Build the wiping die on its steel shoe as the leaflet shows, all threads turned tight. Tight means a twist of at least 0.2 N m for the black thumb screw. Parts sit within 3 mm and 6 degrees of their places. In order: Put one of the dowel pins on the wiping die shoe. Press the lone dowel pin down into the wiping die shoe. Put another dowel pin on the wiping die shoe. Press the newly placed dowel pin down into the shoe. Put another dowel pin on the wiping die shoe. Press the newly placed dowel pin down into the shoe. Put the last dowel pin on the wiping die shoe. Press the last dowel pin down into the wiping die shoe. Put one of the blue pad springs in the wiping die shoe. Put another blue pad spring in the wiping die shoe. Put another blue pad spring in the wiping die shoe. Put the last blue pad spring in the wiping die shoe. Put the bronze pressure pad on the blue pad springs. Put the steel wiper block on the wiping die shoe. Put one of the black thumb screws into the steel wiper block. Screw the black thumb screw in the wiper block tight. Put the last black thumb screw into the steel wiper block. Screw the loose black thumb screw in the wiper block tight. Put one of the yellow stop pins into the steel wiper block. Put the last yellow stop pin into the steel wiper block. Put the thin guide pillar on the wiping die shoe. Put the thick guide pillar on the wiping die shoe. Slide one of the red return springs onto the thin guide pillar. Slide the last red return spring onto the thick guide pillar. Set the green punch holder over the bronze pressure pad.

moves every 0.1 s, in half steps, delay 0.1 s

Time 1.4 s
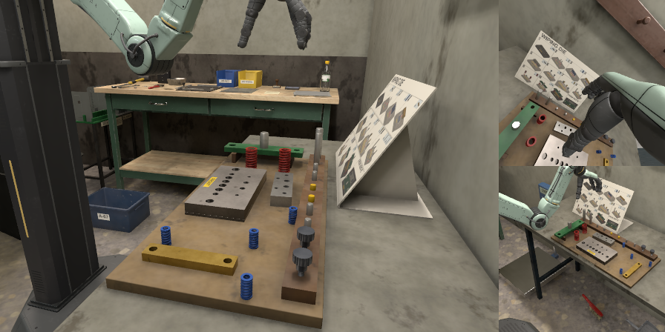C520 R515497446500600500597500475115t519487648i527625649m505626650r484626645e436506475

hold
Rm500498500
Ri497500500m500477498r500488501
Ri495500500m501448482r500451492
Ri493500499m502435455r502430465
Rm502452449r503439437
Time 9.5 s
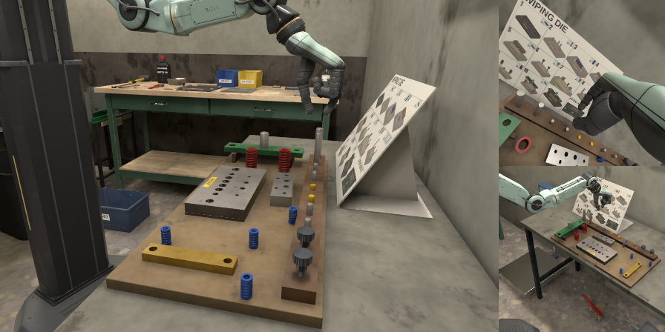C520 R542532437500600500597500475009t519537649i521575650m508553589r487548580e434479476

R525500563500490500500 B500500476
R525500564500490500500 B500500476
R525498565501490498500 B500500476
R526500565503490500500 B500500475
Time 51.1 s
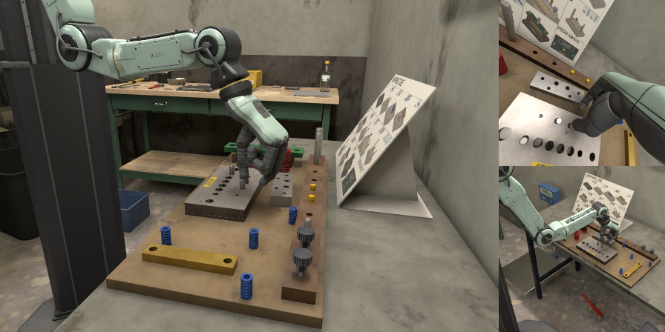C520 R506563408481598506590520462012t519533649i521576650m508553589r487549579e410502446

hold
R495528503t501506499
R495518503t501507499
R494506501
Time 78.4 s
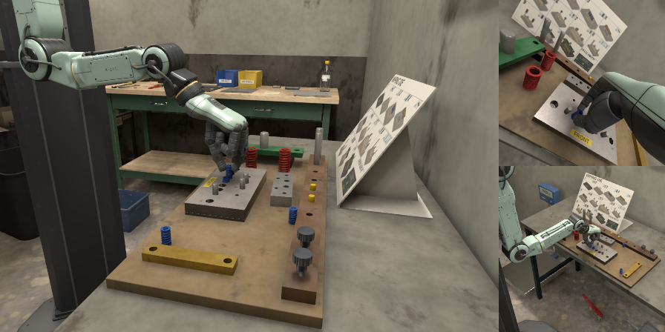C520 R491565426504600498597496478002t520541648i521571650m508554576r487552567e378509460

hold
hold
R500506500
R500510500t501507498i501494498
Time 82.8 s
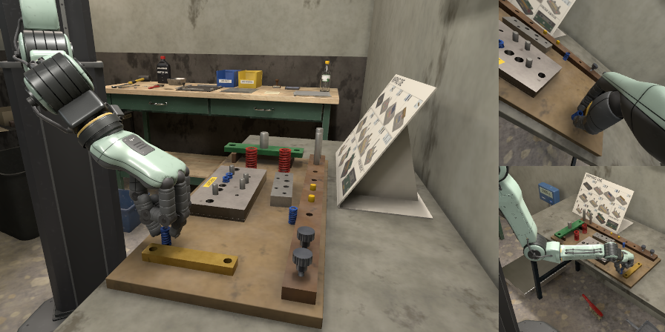C520 R470570366506600499597494478004t519539649i521571650m508552589r487549580e390506440

Rt501510497i501492497
Rm500500496r500500496
R500498500m500500496r500500497
R502492504i501492498m500500496r500500497
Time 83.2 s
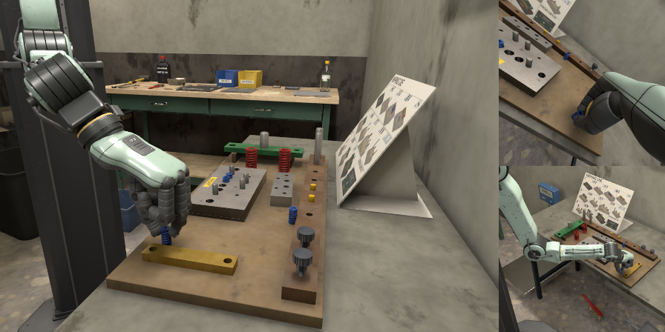C520 R470570366506600499597494478002t519541648i522570649m508553585r487549575e390506440

R509476520m500500496r500500497
R517462541t502508498m500500496r500501497
R526462565
R532470584m500500497r500501497
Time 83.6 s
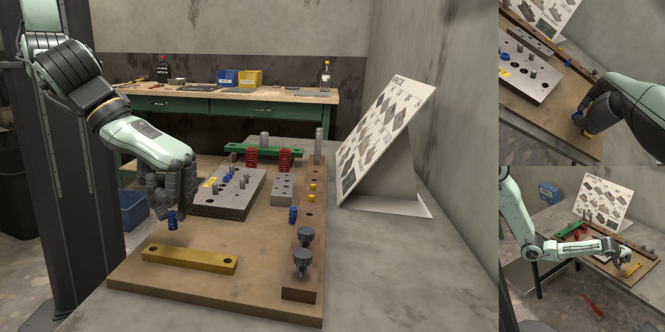C520 R472564372506600498597494478002t519541648i521570650m508553580r487549571e389507443

R534474592m500500497r500501497
R536474593
R536474593m500501498r500501498
R536478591
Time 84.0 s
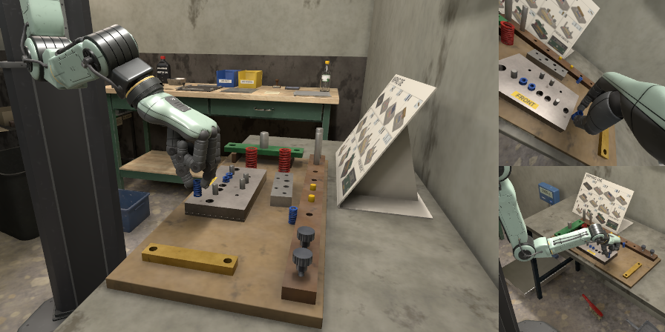C520 R480558392506600498597494478002t519541648i521570650m508553577r487550568e384509453

R536490591
R534502588
R525524563
R512538532
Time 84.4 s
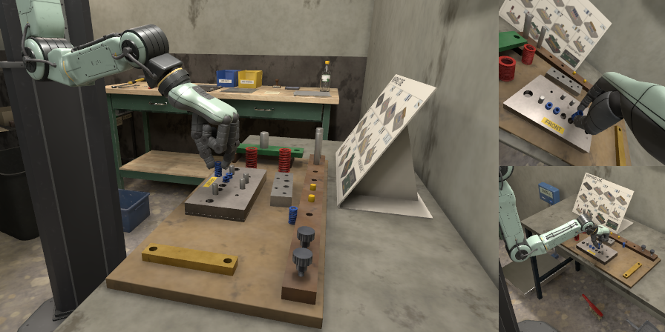C520 R488557412506600498597494478002t519541648i521570650m508554576r487551567e381509458

R503530512
hold
hold
R500500500
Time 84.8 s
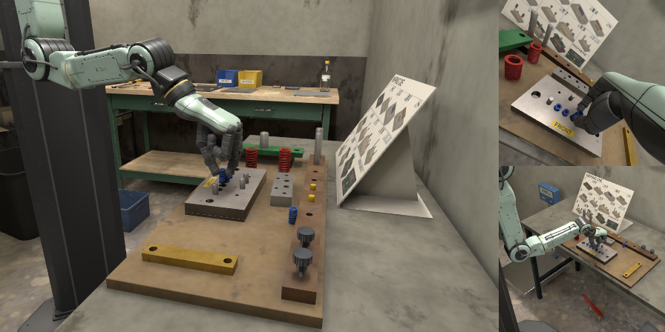C520 R489562414506600499597494478002t519541648i521570650m508554576r487551567e380509459

hold
R500504500
R500510500
R500514500
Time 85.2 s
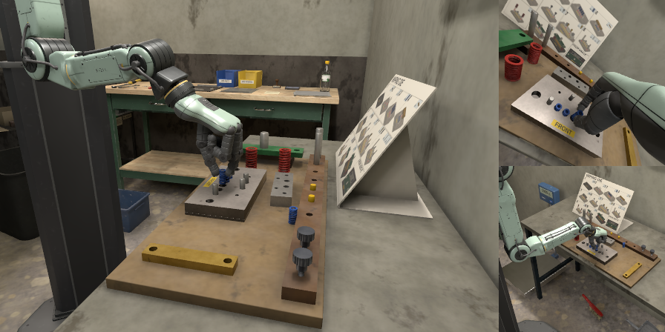C520 R489563414506600499597494478002t519541648i521570650m508554576r487551567e380509459

R500512500499500498500
R500506500
hold
hold
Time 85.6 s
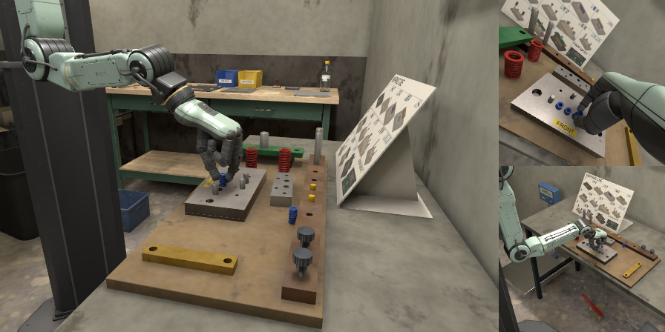C520 R489565414507600498597493478002t519541648i521570650m508554576r487551567e379509459

R500506500
R500510500t502507498i501494498r500501500
R500508500t500502499i500498499r500501500
R500502500t500499500i500501500r500499500
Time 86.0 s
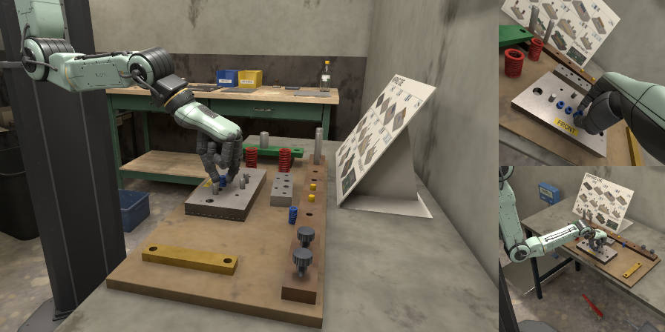C520 R489566414507600498597493478003t519540648i521570650m508554576r487551567e379509459

Rr500499500
Rt500499500i500501500
Rt500499500i500501500
Rt500497500i499503500
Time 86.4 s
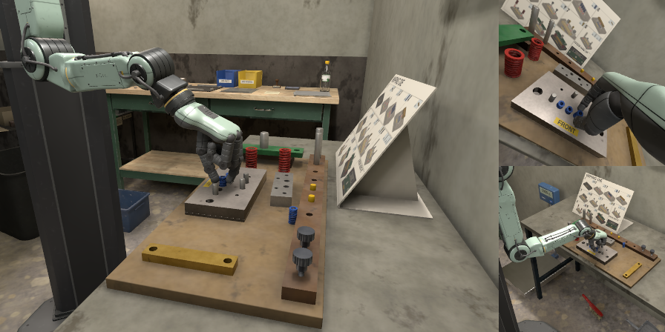C520 R489566414507600498597493478006t519538648i521572650m508554576r487551567e379509459

hold
Ri499504500m500500502r500499504
Rm500500505r500499506
R500498500m500499505r500499506
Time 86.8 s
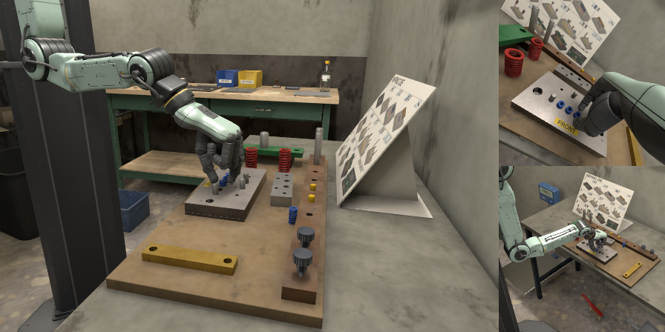C520 R489566414507600498597493478010t519536648i521576650m508554578r487550570e379509459

R500488500i500501500m500499509r500499507
R502476499500502500500m500500505r500499506
R507462492503510501500m500501505r500499505
R516456486504520500500t501499501i500501500m500500503
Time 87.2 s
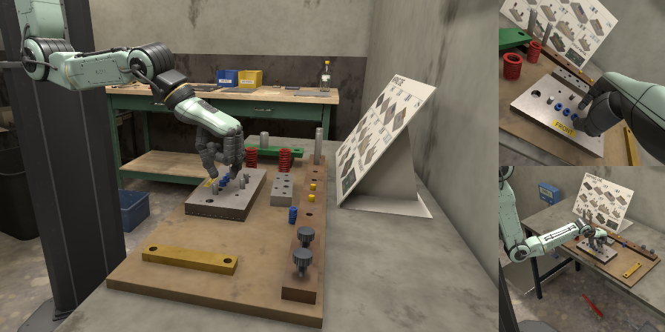C520 R489563414507600498597493476010t519536648i521577650m508553585r487549578e379509459

R522472481505530497500m500500503
R527492477505534497500r500500501
R528502476505536497500m500500502
R527504477505536497500
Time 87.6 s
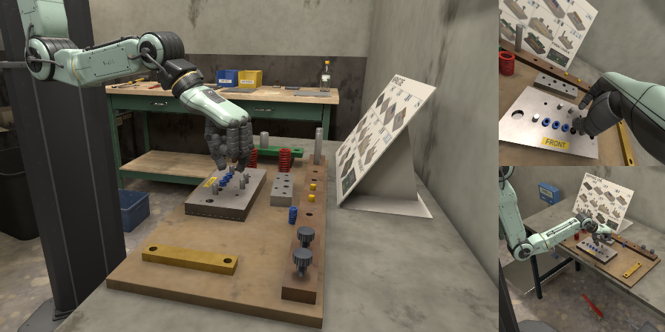C520 R494558410508600501589493455012t520535649i521578650m508553588r487548579e383509457

R527502477505536496500
R527502477505536496500
R527502477505536496500
R526504479505536496500
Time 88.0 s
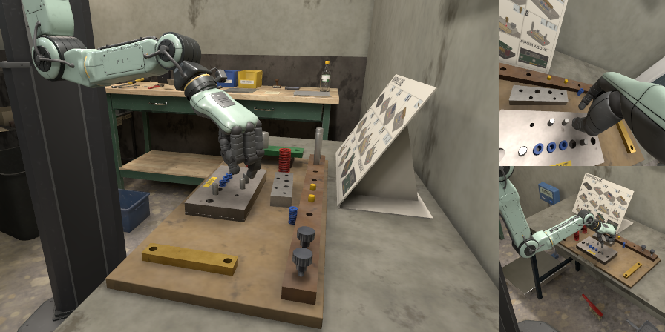C520 R500559405511599503573494431011t520535649i521578650m508553589r487548580e389508455

R528504478504536494500
R527502477502534495500
R525502478502534495500
R525502478504536494500
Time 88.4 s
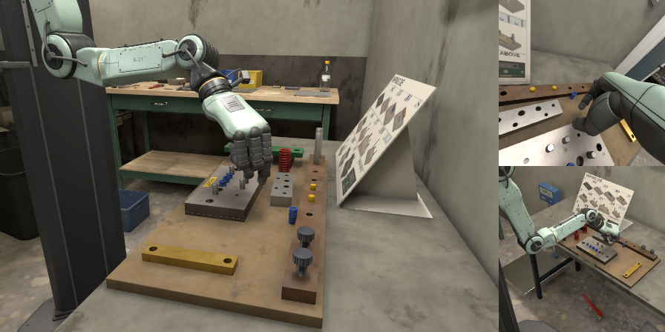C520 R507559400516599502551494414011t520535649i521578650m508553589r487548580e397507453

R526504479504536494500
R528504478501536493500
R528502478501536493500
R528502478501536493500
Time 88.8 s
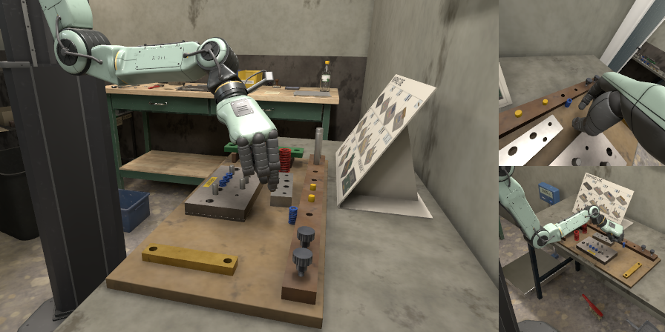C520 R513560394522598499525494403011t520535649i521578650m508553589r487548580e406504451

R526504479499536494500
R526504479499536494500
R526502479499536494500
R526504479499534494500
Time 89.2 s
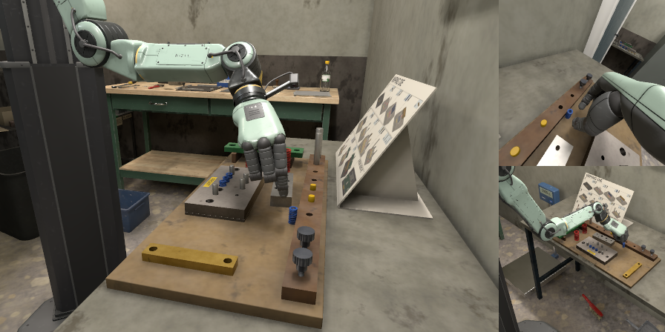C520 R519561389526596493497494400011t520535649i521578650m508553589r487548580e417500449

R521514484500528496500
R515520489501520497500
R506514495499510498500
R501504497
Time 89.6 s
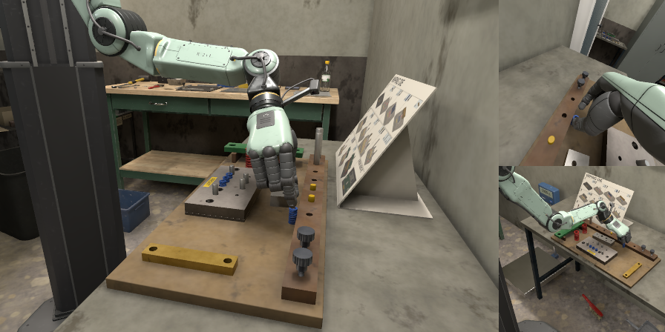C520 R523564386527595488478494403011t520535649i521578650m508553589r487548580e429493446

hold
hold
R497510503
R496522506t500503500i500499500
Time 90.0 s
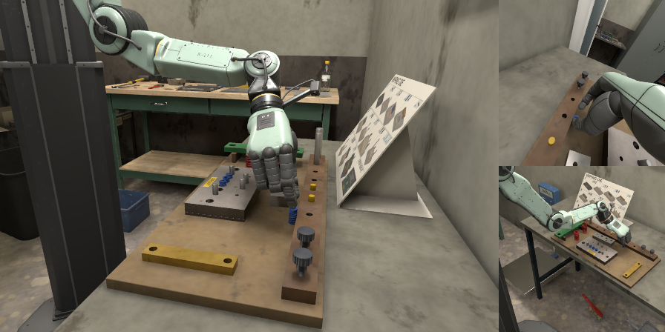C520 R523565386527595488478494403011t520535649i521578650m508553589r487548580e429493446

R498528505t500506500i500496500
R501526502
R500516500t499506500i500495500
Rt500505500i501495500
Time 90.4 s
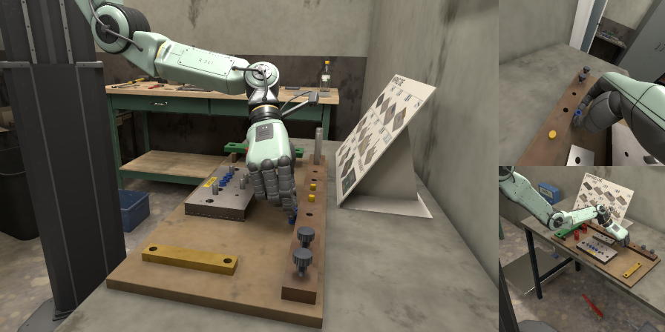C520 R523570387527595488478494403005t520540649i521574650m508553589r487548580e430492446

Ri501495500
Rt500503499i500498499
Rt501507498i501494498m500500498r500500498
Rt501510496i501491496m500499496r500500496
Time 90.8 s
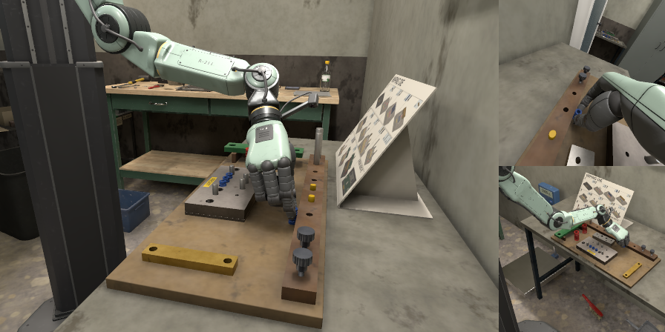C520 R523570387527595488478494403002t519542649i521573650m508553589r487548579e431492446

R500500500t501510496
R500498500t501511497i502490497m500500496r500500496
R498492501m500500496r500500497
R489476505500494500500m500500496r500500497
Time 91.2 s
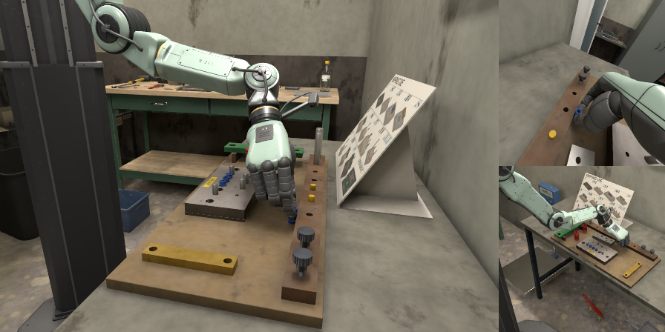C520 R523570387527595488478494403000t519543649i522572650m508552585r487548575e431492446

R481462511500488500500m500500496r500500497
R468464517502480499500
R455476523502470499500m500500496r500501497
R446490527500464500500
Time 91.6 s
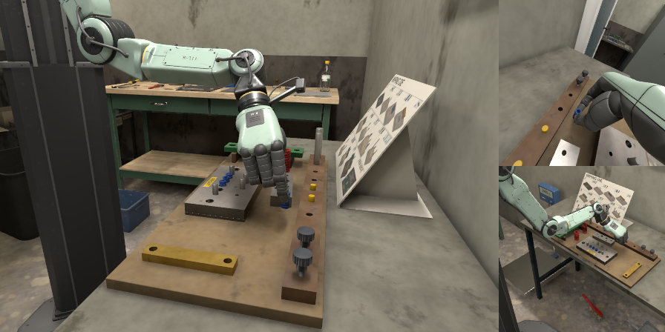C520 R518563390529595492490494401000t520544649i522572650m508553580r487548572e421498448

R445494530500462500500m500500497r500501497
R446494531499462498500
R447494529499462498500m500501498r500501498
R445494530500462500500
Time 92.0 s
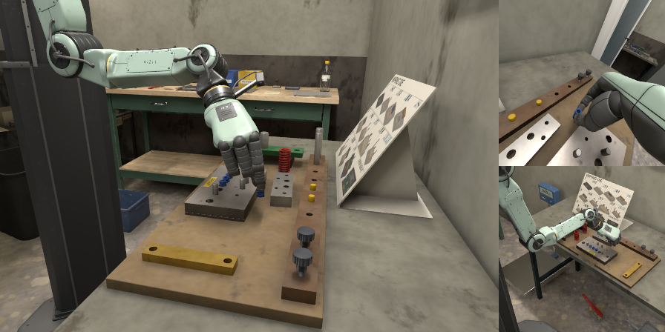C520 R506561397530595500519494402000t520544649i522572650m508553577r487550568e400506453

R447494529500464500500t502510497m500501499r499502499
R447494529500464500500
R447494529502462499500
R454502525502466499500
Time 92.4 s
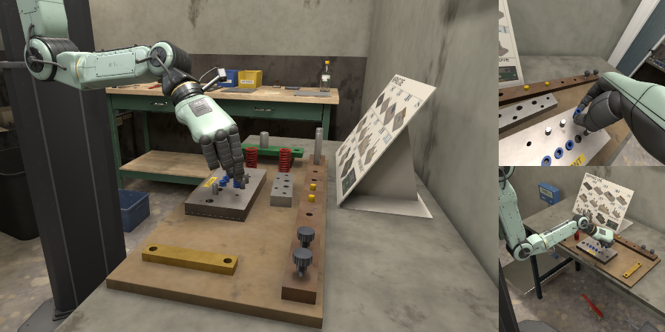C520 R494560404529595508546494411000t520544649i522572650m508554576r486552567e383509458

R465514520500474500500
R477516513500484500500
R491510504
hold
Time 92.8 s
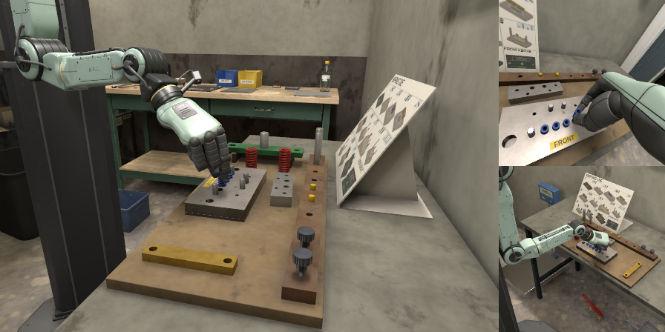C520 R487562408527595513560493420000t520544649i522572650m508554576r486552567e374509462

R500500500
hold
R496504502
R492510502503498501500
R492512502
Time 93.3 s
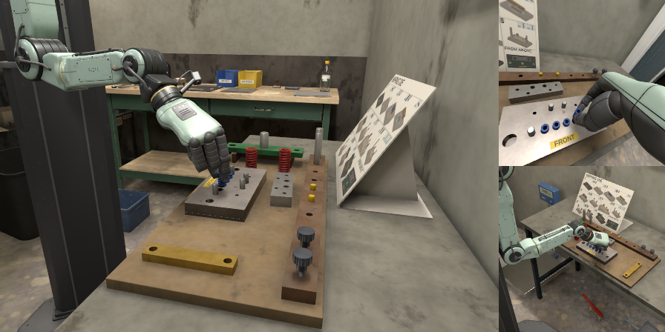C520 R487562408527595513560494420000t520544649i522572650m508554576r486552567e373509462

R497514499503498501500
R500512500
hold
hold
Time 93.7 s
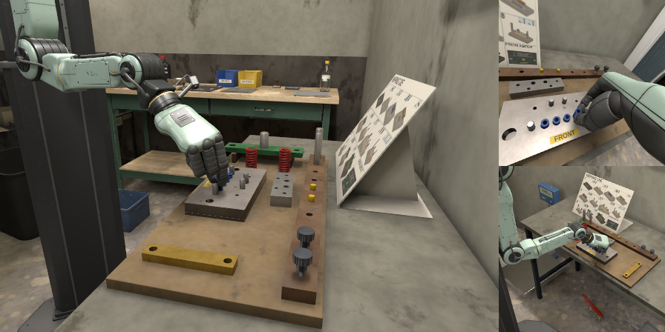C520 R486565408526595515561496421000t520544649i522572650m508554576r486552567e373509462

hold
hold
R500506500
R500514500t501508498i500492498
Rt500503499i500497499
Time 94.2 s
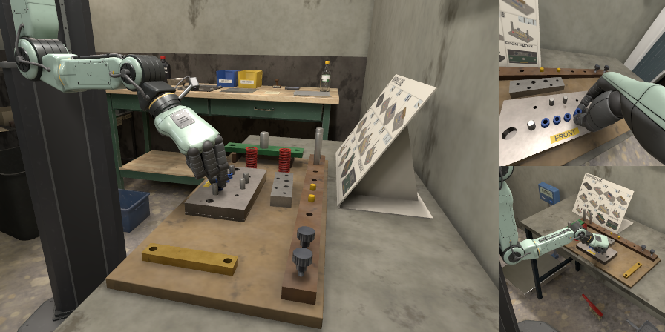C520 R486566408526595515561496421000t520544649i522572650m508554576r486552567e373509462

Rt500499500i501500500
Ri501501500
Rt500499500
Ri499501500
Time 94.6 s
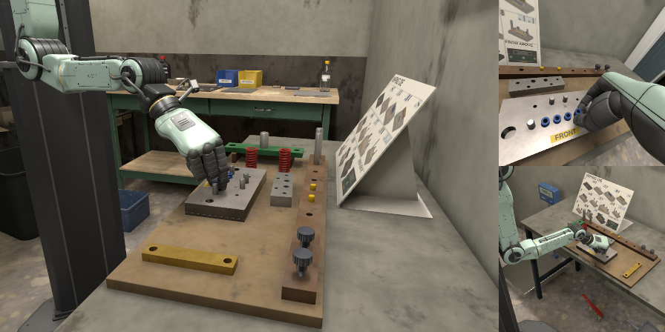C520 R486567408526595515561496421003t520542649i522574650m508554576r486552567e374509462

Rt500497500i499503500
Rt500496500i499504500
Rt500494500m500500502r500498504
Ri500501500m500499509r501497507
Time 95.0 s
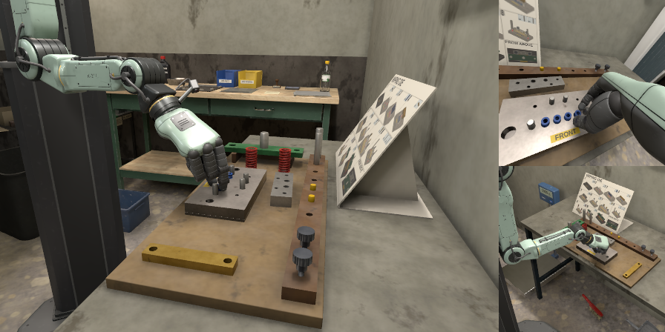C520 R486567408526595515561496421009t520538649i521577650m508554576r486551568e373509462

Ri500499500m500499510r501498509
Rr500499507
R500498500m499501504r500500505
R500482500m499500503r500500503
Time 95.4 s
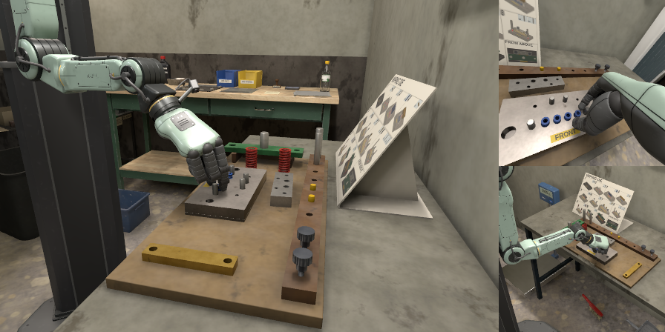C520 R486567408526595515561496421011t520535649i521577650m508553586r486549577e373509462

R500468500r500500502
R500462500m500500502
R500466500m500500502
R500480500
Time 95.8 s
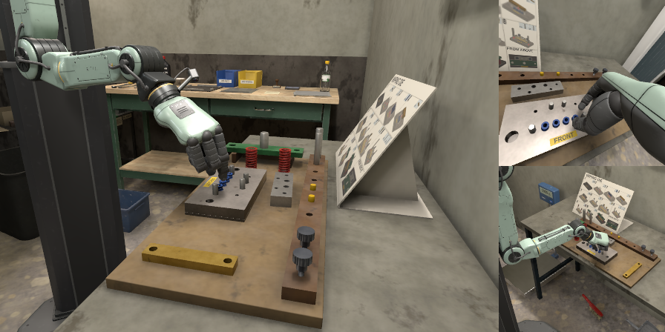C520 R486560408527595515561495421011t520535649i521577650m508553588r486549579e373509462

hold
hold
Ri499500500
Rt500495501i500507502m500500505
Rt499481503i500523503m499505525
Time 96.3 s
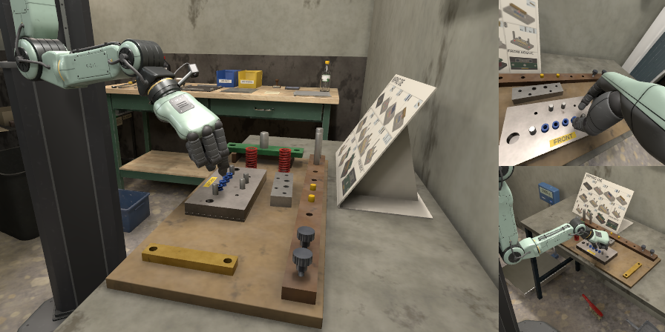C520 R486558408526595515561496421011t520535649i521577650m508553590r486549579e373509462

Rt500464501i503536501m498531550
Rt500459498i507537498m499560553
Rt501469496i507527496m501561534
Ri507514497m502545511
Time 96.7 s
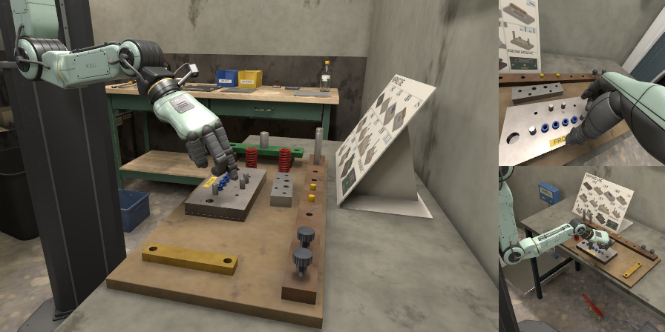C520 R486559408526595515561496421089t519497650i525616651m506593647r486549579e373509462

Rm502521500
hold
hold
R498502486498506501500t500506501i500498501m500498500
